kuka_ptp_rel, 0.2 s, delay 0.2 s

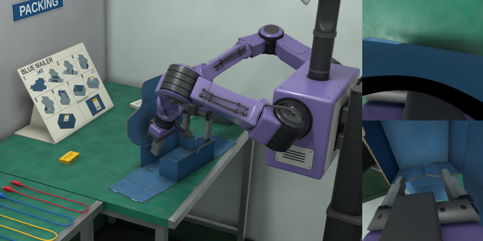R joints 106 29 69 103 -54 -88 14, 465 -64 91, 1 0 -100, 99 -14 1, 82. L joints 117 25 47 102 -73 -53 79, 543 91 58, 31 -10 -95, -14 -99 5, 0. Torso joints 706. Base. Camera -329 1572 929, 43 -81 -40, -88 -48 4

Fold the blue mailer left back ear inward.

R: GRIP(82.3)
L: PTP_REL {A1 3.44, A2 3.90, A3 1.07, A4 2.15, A5 6.14, A6 -5.62, A7 -2.90}
